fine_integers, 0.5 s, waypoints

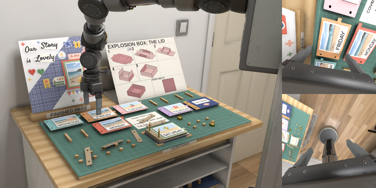R 305 -86 1318, 0 0 -100, 0 -100 0, 110. L 269 729 906, 0 0 -100, -64 -77 0, 110. Base. Camera -842 189 1448, 89 27 -37, 30 -95 3
30470,-8626,131811,31407,5,-2,11000,26855,72913,90571,-29515,10737,-72,10966,0,0,0

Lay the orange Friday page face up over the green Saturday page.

30434,-8654,131805,31407,3,-2,11000,26576,72681,87506,-29543,10668,-1,10966,-18,1,-2
